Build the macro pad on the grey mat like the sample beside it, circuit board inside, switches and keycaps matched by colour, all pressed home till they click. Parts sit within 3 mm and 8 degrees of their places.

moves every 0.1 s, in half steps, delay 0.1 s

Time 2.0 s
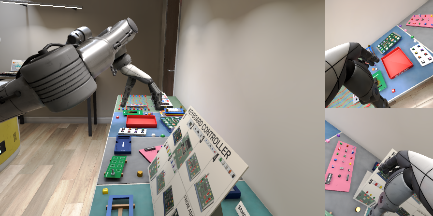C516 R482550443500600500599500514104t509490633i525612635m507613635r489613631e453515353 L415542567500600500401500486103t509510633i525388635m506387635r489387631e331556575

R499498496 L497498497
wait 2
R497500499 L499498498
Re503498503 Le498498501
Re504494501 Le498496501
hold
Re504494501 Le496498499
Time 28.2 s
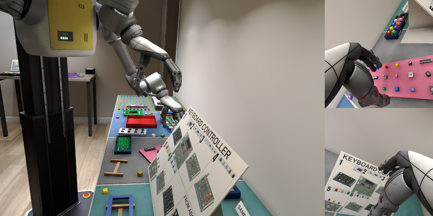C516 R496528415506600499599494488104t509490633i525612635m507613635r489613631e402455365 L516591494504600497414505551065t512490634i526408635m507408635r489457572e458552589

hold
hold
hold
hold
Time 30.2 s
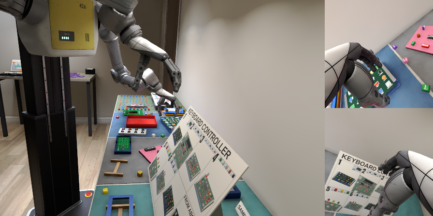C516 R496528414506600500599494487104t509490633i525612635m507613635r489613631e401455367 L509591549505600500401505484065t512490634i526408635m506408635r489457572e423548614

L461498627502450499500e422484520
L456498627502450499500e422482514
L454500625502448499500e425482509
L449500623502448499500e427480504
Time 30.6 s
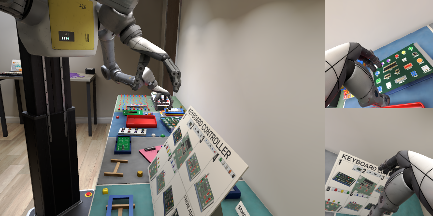C516 R496528415506600500599494487104t509490633i525612635m507613635r489613631e401455367 L502591575505600501413505451065t512490634i526408635m506408635r489457572e406543618

L444498622503450501500e429482501
L439498618503450501500e429482497
L434498617502448499500e432482493
L429500615502448499500e435480490
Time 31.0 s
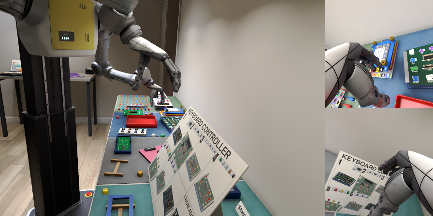C516 R496528415506600500599494487104t509490633i525612635m507613635r489613631e401455367 L492590597504600503432504426065t512490634i526408635m506408635r489457572e395540619

L427500614503450501500e439480489
L423498610503452501500e443480488
L421500609503450501500e447482486
L418500606500450500500e451484485
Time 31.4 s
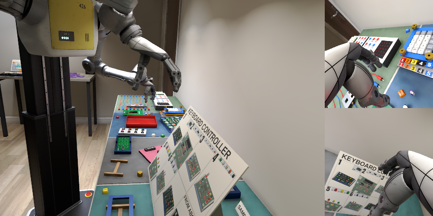C516 R496528415506600499599494487104t509490633i525612635m507613635r489613631e402455367 L478590620502600504462505408065t512490634i526408635m506408635r489457572e381535617

L417500604500452500500e457484485
L416500602503452501500e464486487
L419500597503454501500e473488488
L435500577503464501500
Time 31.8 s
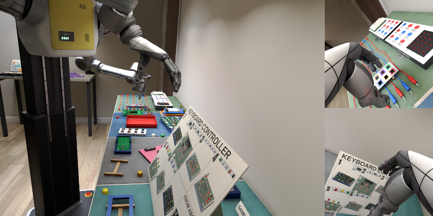C516 R496528415506600499599494487104t509490633i525612635m507613635r489613631e402455367 L462590642501600504495504400065t512490634i526408635m506408635r489457572e372531615

L454500551501474502500
L475500527
hold
hold
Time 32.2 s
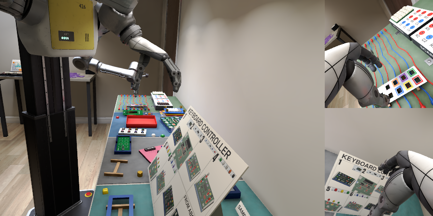C516 R496528415506600499599494487104t509490633i525612635m507613635r489613631e402455367 L452590654499600505514505401065t512490634i526408635m506408635r489457572e369530613

hold
L503534503499498498500
L507568508497498497500e519520494
L509588508496500499500
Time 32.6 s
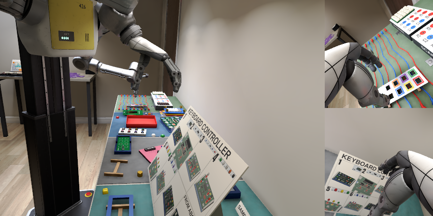C516 R496528414506600499599494487104t509490633i525612635m507613635r489613631e402455367 L452592654499600505515505401065t512490634i526408635m506408635r489457572e369531613

L507584508496500499500
L505566503
L500540500
L497518499
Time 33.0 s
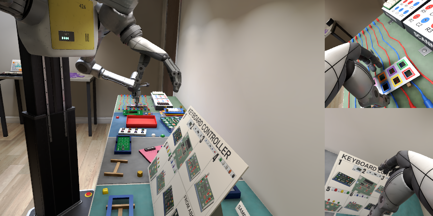C516 R496528415506600499599494487104t509490633i525612635m507613635r489613631e402455367 L454610655500600502515502401065t512490634i526408635m506408635r489457572e375537610

hold
hold
hold
Lt500498500i500503501m500502500
Lt501495500i500506501m500505500
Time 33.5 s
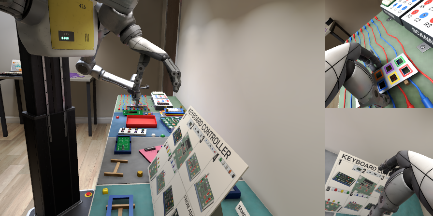C516 R496528415506600499599494487104t509490633i525612635m507613635r489613631e402455367 L454612655500600502515502401065t512490634i526408635m506408635r489457572e375537610

hold
Lt501496500i500504500m500505500
Lt500499500i499501500m500501500
Lt500495500i499503500m500502500r500500498
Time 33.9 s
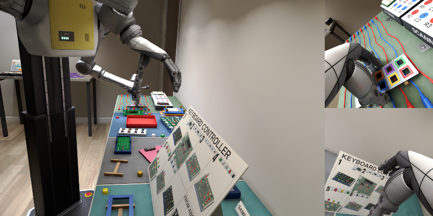C516 R496528415506600499599494487104t509490633i525612635m507613635r489613631e402455367 L454612655500600502515502401056t513486634i525414636m506414635r489457571e375537610

Lt500493499i499503499r500500497
L498496501t500492499i500504499m500503499r500500497
L498492501t500492499i500504499m500504499r500500497
L498486501t500493500i500505500r500500497
L498478501t500493500i500504500r500500497e495490510
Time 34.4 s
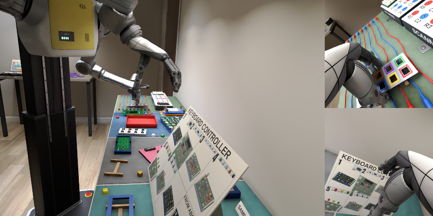C516 R496528415506600499599494487104t509490633i525612635m507613635r489613631e402455367 L454611655500600502515502401054t513485634i526415635m507414635r489457567e375537610

L498470501t500493500r500499497
L498462501t500492499r500499497
L497448499502500499500t500492499
L497436499504500501500t500492499r500499498
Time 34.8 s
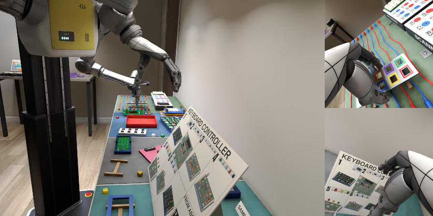C516 R496528415506600499599494487104t509490633i525612635m507613635r489613631e402455367 L454604655500600502515502401054t513485634i526415635m507414635r489456563e373535612

L497434499504500501500t500493500e491480516
L498440501504502501500t500493500r500499499
L498464501t500492500
L498486501t500492499
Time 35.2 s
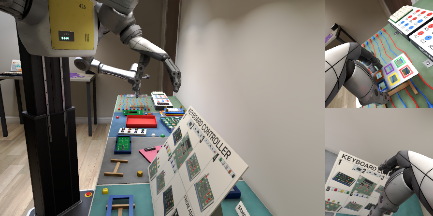C516 R496528415506600499599494487104t509490633i525612635m507613635r489613631e402455367 L454591655500600506515506401054t513485634i526415635m507414635r489455562e370531614

Lt500492499
Lt500492499
Lt500493499 B499501500
Lt500493499 B495508499
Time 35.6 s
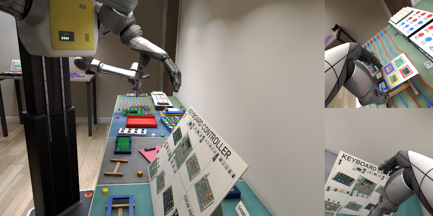C516 R496528415506600499599494487104t509490633i525612635m507613635r489613631e402455367 L454591655500600506515506401054t513485634i526415635m507414635r489454562e371531614

Lt500493499 B486521498
Lt499492500 B478533496
Lt499492500 B474538496
Lt499492499 B477534496
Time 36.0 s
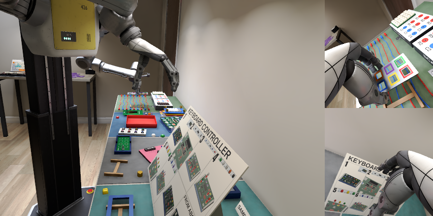C516 R495529423506600500599494486104t509490633i525612635m507613635r489613631e400455375 L454590665500600506514506401054t513485634i526415635m507414635r489454562e371530623

Lt499492499 B484524498
Lt499493499
Lt499493499
Lt499493499
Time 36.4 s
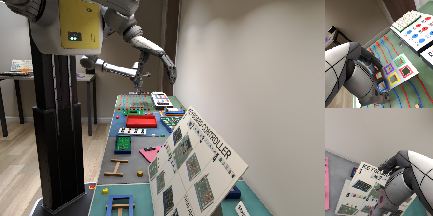C516 R494527436506600499599494486104t509490633i525612635m507613635r489613631e399455388 L455592677500600505513505401054t513485634i526415635m507414635r489454562e371531636

Lt499492499
Lt499492499
Lt499492500
Lt499493500
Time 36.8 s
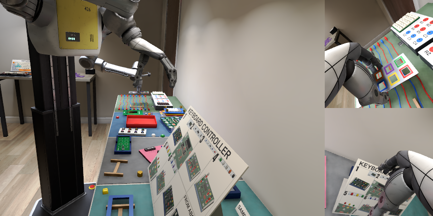C516 R494528433506600500599494486104t509490633i525612635m507613635r489613631e399455387 L455591675500600506513506401054t513485634i526415635m507414635r489454562e371531635

Lt499492499
Lt499492499
Lt499492499
L499498498t499493499
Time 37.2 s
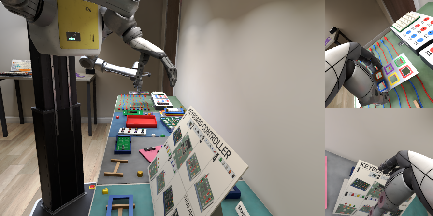C516 R494528434506600499599494486104t509490633i525612635m507613635r489613631e399455387 L455591675500600505513505401054t513485634i526415635m507414635r489454562e371531635

L519500487500512500500t499493499
L548502467500528500500t499492499
L572502446500540500500t499492499e530502521
L587502432500548500500t499492499e539500529
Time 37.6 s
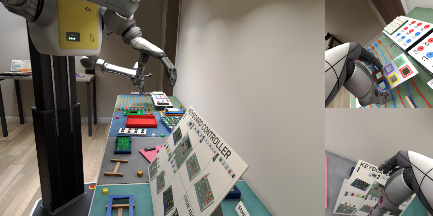C516 R494528434506600499599494486104t509490633i525612635m507613635r489613631e399455387 L464592669500600506497506400054t513485634i526415635m507414635r489454562e375531637

L592500429497554499500t499493499e544500531
L593502426497556499500t499493500e546502531
L588502424497558499500t499492500e551498531
L587500422499560498500t499492499e556496534
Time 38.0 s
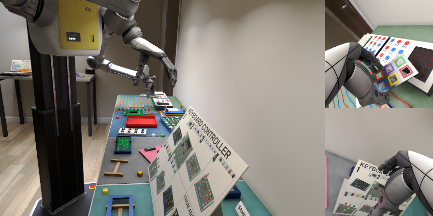C516 R494528434506600499599494486104t509490633i525612635m507613635r489613631e399455387 L481592655502600505464505407054t513485634i526415635m507414635r489454562e382531642

L584500417497562499500t499492499e556492536
L580502412497564499500t499492499e561488536
L572502406498570501500t499493499
L564502402497574499500t499493499
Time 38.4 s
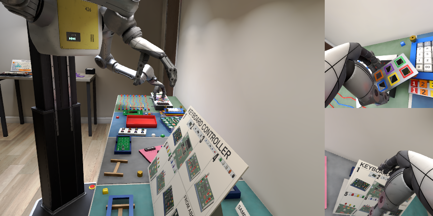C516 R494528434506600499599494486104t509490633i525612635m507613635r489613631e399455387 L498593638503600504427505432054t513485634i526415635m507414635r489454562e394530649

L551502396497578499500t498492499
L539502392497580499500t498492499e567464543
L520500390498582501500t498492499
L503500389496584501500t498492499
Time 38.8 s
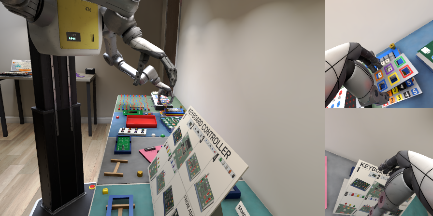C516 R494528434506600499599494486104t509490633i525612635m507613635r489613631e399455387 L508594613504600502401504488054t513485634i526415635m507414635r489454562e411523659

L487502388496584501500t498493499
L472502387498582501500t498493499
L458502390498580501500t498492500e586456522
L450500390496578501500t498492500e594456517
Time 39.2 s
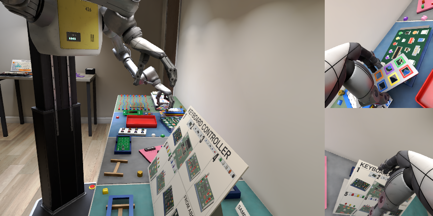C516 R494528434506600499599494486104t509490633i525612635m507613635r489613631e399455387 L505595593504600500407503538054t513485634i526415635m507414635r489454562e421516663

L441502393496576501500t498492499e599460506
L436502397499576503500t498492499e606468496
L434500398499574503500t498492499e612476483
L432498399499574503500t498493499
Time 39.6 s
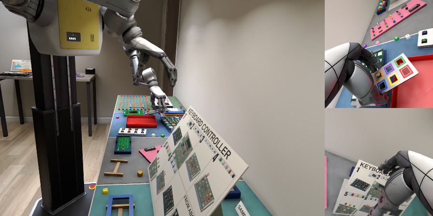C516 R494528434506600499599494486104t509490633i525612635m507613635r489613631e399455387 L493596571503600498440503580054t513485634i526415635m507414635r489454562e440509665

L432498399499574503500t498493499
L432498399499574503500t498492499
L434496398499574503500t498492499i500503500
L436496397499574503500t498492499
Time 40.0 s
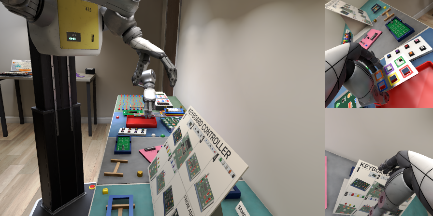C516 R494528434506600499599494486104t509490633i525612635m507613635r489613631e399455387 L479596551502600498488503599054t513485634i526415635m507414635r489454562e464508656

L441496393499576504500t498493499
L444496390501578504500t498493499
L449496388501580502500t498493499
L455496386501582502500t498493500
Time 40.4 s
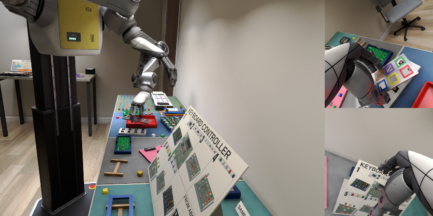C516 R494528434506600499599494486104t509490633i525612635m507613635r489613631e399455387 L468596529500600498540502591054t513485634i526415636m507414635r489454562e491509634

L460494383501584502500t498493500
L466494383503584501500t498492499
L474498386502582499500t498492499e566402220
L482500392501578497500t498492499e520420248
